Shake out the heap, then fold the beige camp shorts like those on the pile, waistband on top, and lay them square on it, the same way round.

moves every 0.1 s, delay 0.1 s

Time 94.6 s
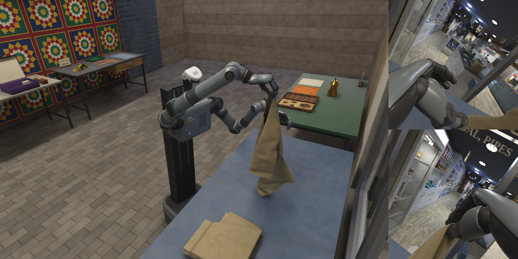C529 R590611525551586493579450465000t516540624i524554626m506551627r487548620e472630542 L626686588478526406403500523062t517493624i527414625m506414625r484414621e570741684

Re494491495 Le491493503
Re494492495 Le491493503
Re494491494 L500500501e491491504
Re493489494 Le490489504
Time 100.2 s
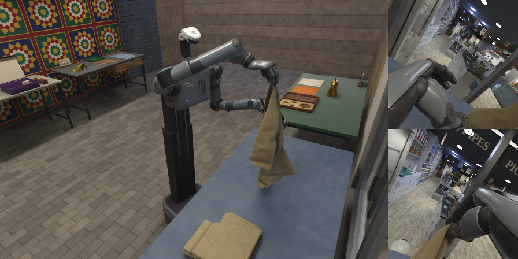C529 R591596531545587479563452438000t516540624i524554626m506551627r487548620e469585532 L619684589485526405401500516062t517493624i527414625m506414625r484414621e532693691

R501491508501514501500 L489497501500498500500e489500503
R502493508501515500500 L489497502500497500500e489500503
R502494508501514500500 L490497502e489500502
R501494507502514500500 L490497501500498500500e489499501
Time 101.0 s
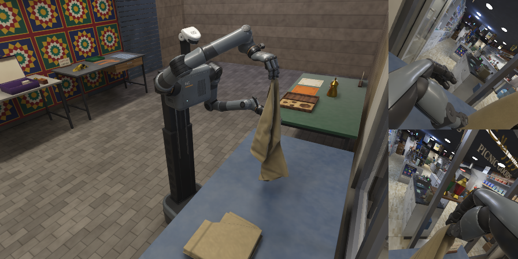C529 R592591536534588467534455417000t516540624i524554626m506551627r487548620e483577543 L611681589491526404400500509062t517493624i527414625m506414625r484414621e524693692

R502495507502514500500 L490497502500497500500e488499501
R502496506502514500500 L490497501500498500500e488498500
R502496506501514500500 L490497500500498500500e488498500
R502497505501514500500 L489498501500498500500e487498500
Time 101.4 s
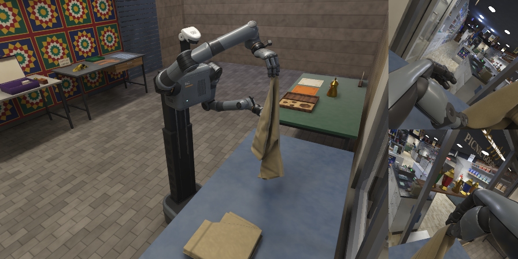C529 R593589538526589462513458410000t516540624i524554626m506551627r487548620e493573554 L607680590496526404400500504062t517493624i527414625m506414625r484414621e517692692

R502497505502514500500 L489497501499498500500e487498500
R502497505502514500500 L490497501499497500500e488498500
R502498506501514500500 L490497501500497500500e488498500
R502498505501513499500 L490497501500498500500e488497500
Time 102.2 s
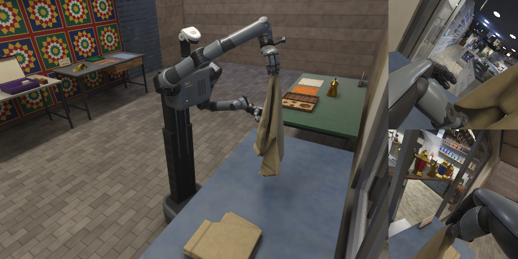C529 R595588541512591459479462410000t516540624i524554626m506551627r487548620e508577574 L600678591502526403400500498062t517493624i527414625m506414625r484414621e508690692

R500501500500501500500 Le500500501
hold
R499499500
hold
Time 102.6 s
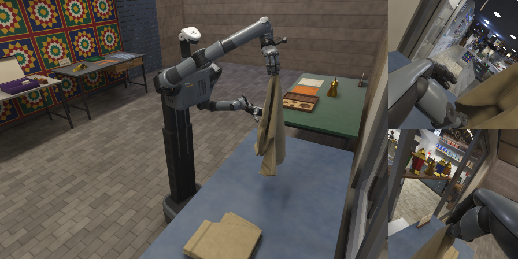C529 R595589541512591459479462410000t516540624i524554626m506551627r487548620e508577575 L600678591502526403400500497062t517493624i527414625m506414625r484414621e508690692

hold
hold
hold
hold
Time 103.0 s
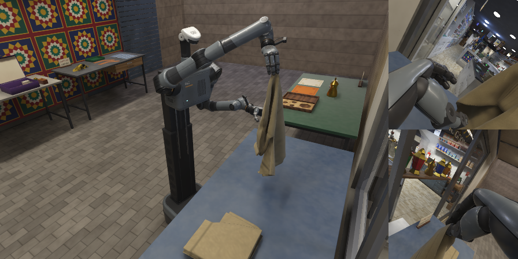C529 R595588541512591459479462410000t516540624i524554626m506551627r487548620e508577575 L600678591502526403400500498062t517493624i527414625m506414625r484414621e508690692

hold
hold
hold
hold
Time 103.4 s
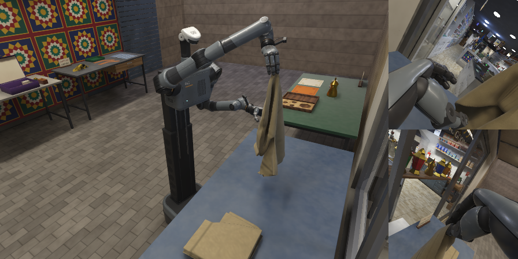C529 R595588541512591459479462410000t516540624i524554626m506551627r487548620e508577575 L600678591502526403400500498062t517493624i527414625m506414625r484414621e508690692

hold
hold
hold
hold
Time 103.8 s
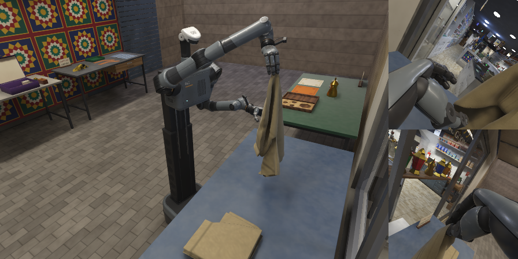C529 R595588541512591459479462410000t516540624i524554626m506551627r487548620e508577575 L600678591502526403400500498062t517493624i527414625m506414625r484414621e508690693

hold
hold
hold
hold
hold
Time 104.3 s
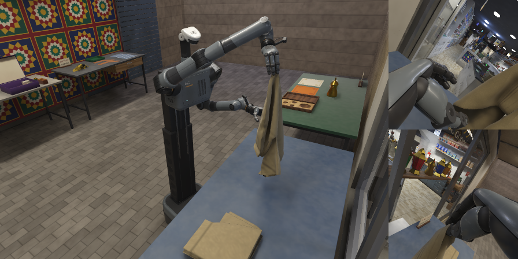C529 R595588541512591459479462410000t516540624i524554626m506551627r487548620e508577575 L600678591502526403400500498062t517493624i527414625m506414625r484414621e508690692

hold
hold
hold
hold
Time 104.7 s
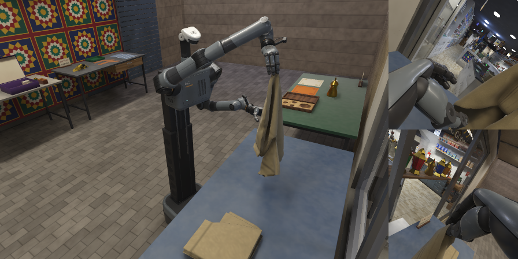C529 R595588541512591459479462410000t516540624i524554626m506551627r487548620e508577575 L600678591502526403400500498062t517493624i527414625m506414625r484414621e508690692

hold
hold
hold
hold
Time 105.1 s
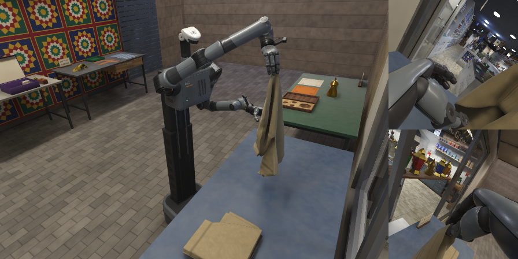C529 R595588541512591459479462410000t516540624i524554626m506551627r487548620e508577575 L600678591502526403400500498062t517493624i527414625m506414625r484414621e508690692

hold
hold
hold
hold
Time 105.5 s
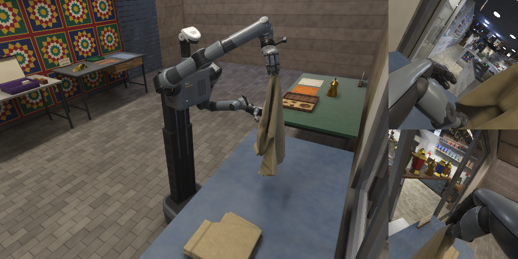C529 R595588541512591459479462410000t516540624i524554626m506551627r487548620e508577575 L600678591502526403400500498062t517493624i527414625m506414625r484414621e508690692

hold
hold
hold
hold
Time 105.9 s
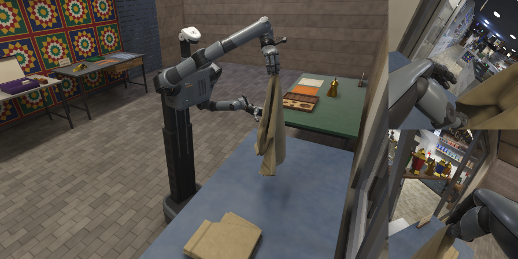C529 R595588541512591459479462410000t516540624i524554626m506551627r487548620e508577575 L600678591502526403400500498062t517493624i527414625m506414625r484414621e508690692

hold
L499500499499501496500t500495500i500504500m500505500r500505500e503500505
L499500497498502493500e506499510
L499501494497503489500i500504500e510499512
L499501493496504486500t500497500i500501500
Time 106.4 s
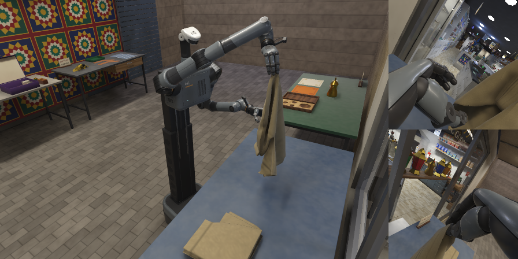C529 R595588541512591459479462410000t516540624i524554626m506551627r487548620e508577575 L599678590502524403400507499055t517489624i527417625m506418625r484418621e509690694

L499502492496504485500t500492499i500503499m500502499
L499502491496503484500t500499500i500501500
L499502491496503484500m500500499
L499502492495503485500t500504500m500499500
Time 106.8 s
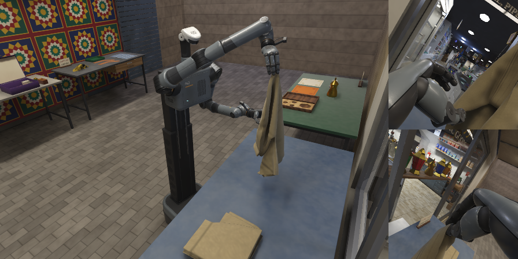C529 R595588541512591459479462410000t516540624i524554626m506551627r487548620e508577575 L599678586502517402405530503048t517485623i527419625m506420624r484419621e513690696

L499502492495502485500t500502500
L499502492495501484500
L499502492495500484500
L499501492495500485500
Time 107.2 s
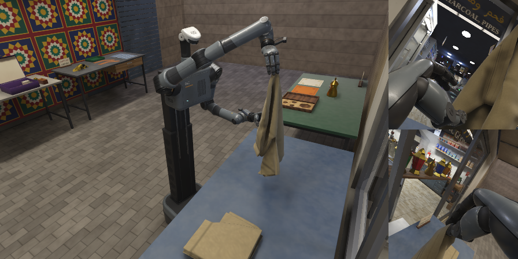C529 R595588541512591459479462410000t516540624i524554626m506551627r487548620e508577575 L599679582503508400416554502052t517487623i527419625m506419624r484419621e516692693

L499502491494500485500
L499502491494500485500
L500502492494499485500
L500502492494499485500e515504490
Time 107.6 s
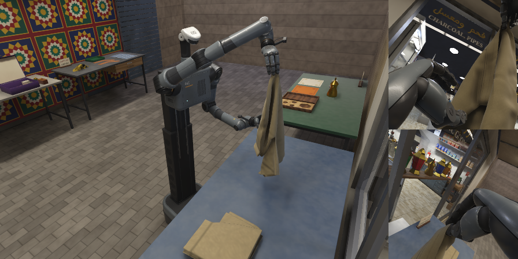C529 R595588541512591459479462410000t516540624i524554626m506551627r487548620e508577575 L598679578504498400430571496052t517487623i527419625m506419624r484419621e520694687

L499502491494498486500e518503493
L499502491494498486500e520502493
L499502492494497486500e520502491
L499502492493497486500e522502491
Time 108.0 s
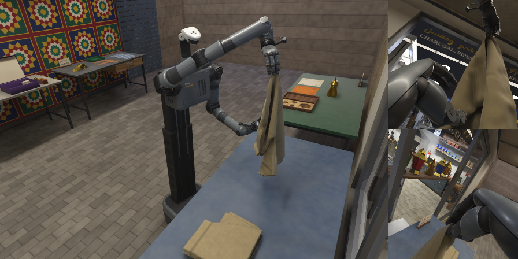C529 R595588541512591459479462410000t516540624i524554626m506551627r487548620e508577575 L598680575506489401445582487052t517487623i527419625m506419624r484419621e526695684

L499501491493496486500e523501489
L499501491493496486500e523500488
L499502491493496487500e524499486
L499502491493496487500e525498485
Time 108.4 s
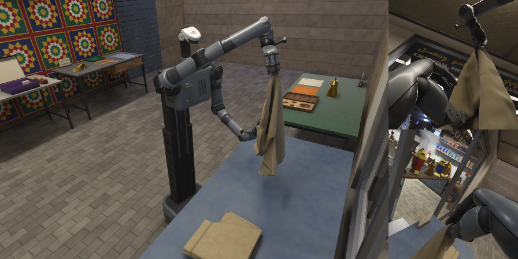C529 R595588541512591459479462410000t516540624i524554626m506551627r487548620e508577575 L598680571508476403464590475052t517487623i527419625m506419624r484419621e535695679

L499502491492495487500e525497483
L499502490492495488500e524496480
L500502490492495488500e520496476
L499502491491494488500e520494474
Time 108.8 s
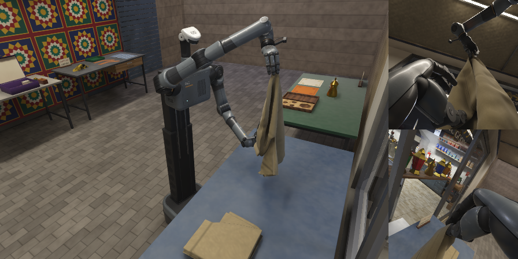C529 R595588541512591459479462410000t516540624i524554626m506551627r487548620e508577575 L597681567509461408486590460052t517487623i527419625m506419624r484419621e548694669

L499502490491494488500e520492473
L500502491492494489500e518491470
L500501492493496491500
L499500494495497494500
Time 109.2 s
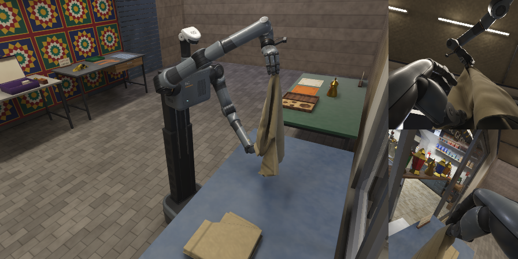C529 R595588541512591459479462410000t516540624i524554626m506551627r487548620e508577575 L597682563510448415503585448052t517487623i527419625m506419624r484419621e555690656

L499500497497498497500
hold
hold
hold
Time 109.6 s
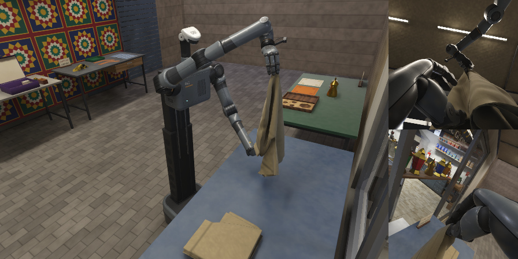C529 R595588541512591459479462410000t516540624i524554626m506551627r487548620e508577575 L597682562510445417507584445052t517487623i527419625m506419624r484419621e555689653

hold
hold
hold
hold
R499499501
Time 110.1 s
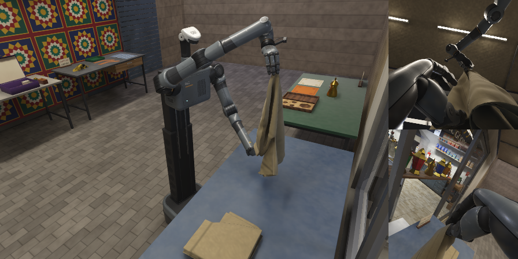C529 R595588541512591459479462410000t516540624i524554626m506551627r487548620e508577575 L597682562510445417507584446052t517487623i527419625m506419624r484419621e555689653

hold
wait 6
L500499496500499500500
L501498492500498500500
L501496487499497500500
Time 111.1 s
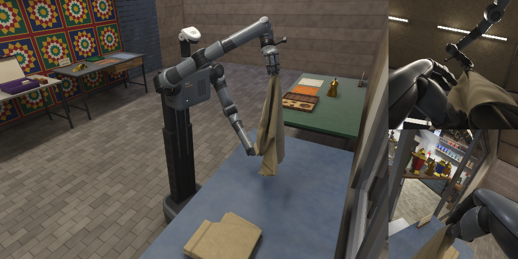C529 R595588542512591459479462410000t516540624i524554626m506551627r487548620e508577575 L597682561511445417507584446052t517487623i527419625m506419624r484419621e555688651

L502494483499496500500
L502493482499496500500
L502492484499496500500
L502491485499496500500
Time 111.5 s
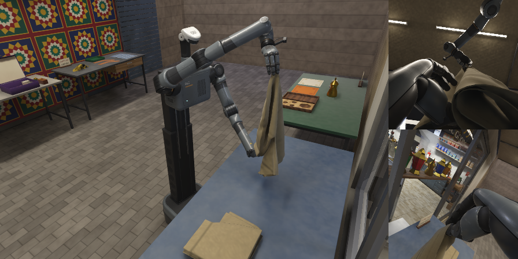C529 R595588541512591459479462410000t516540624i524554626m506551627r487548620e508577575 L598679554515444419510583445052t517487623i527419625m506419624r484419621e556686644

L503490485
L503488486500498500500
L503487487500498500500
L502489490
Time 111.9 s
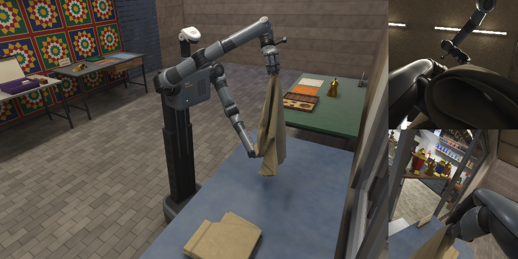C529 R595588541512591459479462410000t516540624i524554626m506551627r487548620e508577575 L599675549518443420512582445052t517487623i527419625m506419624r484419621e556684639

L501492493500499500500
L500495497
hold
hold
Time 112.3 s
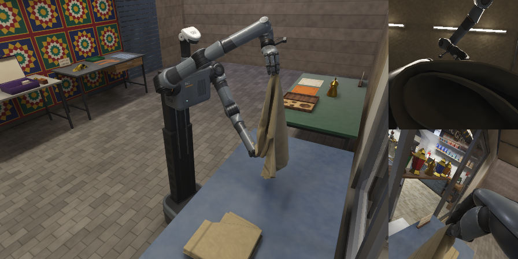C529 R595588541512591459479462410000t516540624i524554626m506551627r487548620e508577575 L600672545519443420513582445052t517487623i527419625m506419624r484419621e557683638

hold
hold
hold
hold
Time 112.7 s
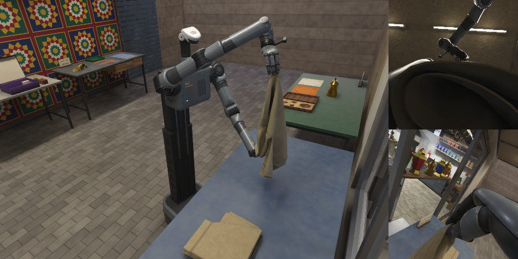C529 R595588541512591459479462410000t516540624i524554626m506551627r487548620e508577575 L600672546519443420513582445052t517487623i527419625m506419624r484419621e557683638

hold
hold
hold
hold
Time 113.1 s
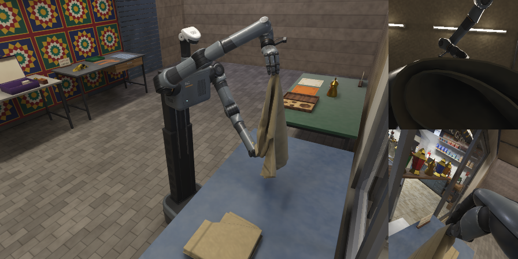C529 R595588541512591459479462410000t516540624i524554626m506551627r487548620e508577575 L600672546519443420513582445052t517487623i527419625m506419624r484419621e557683638

hold
hold
hold
hold
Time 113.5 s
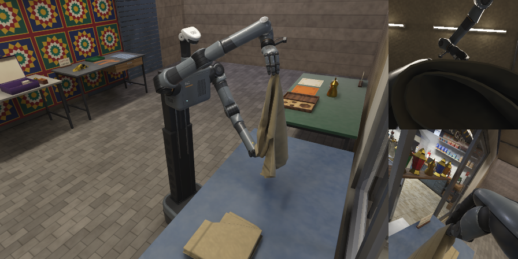C529 R595588541512591459479462410000t516540624i524554626m506551627r487548620e508577575 L600672546519443420513582445052t517487623i527419625m506419624r484419621e557683638

hold
hold
hold
hold
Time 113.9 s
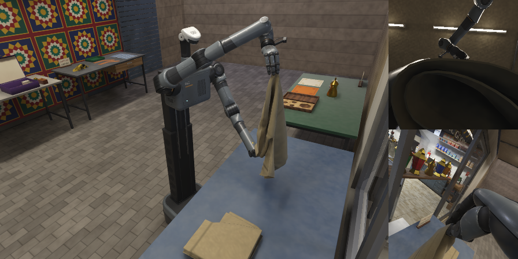C529 R595588541512591459479462410000t516540624i524554626m506551627r487548620e508577575 L600672546519443420513582445052t517487623i527419625m506419624r484419621e557683638

hold
hold
hold
hold
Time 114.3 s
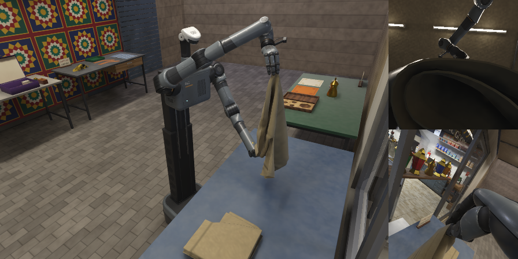C529 R595588541512591459479462410000t516540624i524554626m506551627r487548620e508577575 L600672546519443420513582445052t517487623i527419625m506419624r484419621e557683638

hold
hold
hold
hold
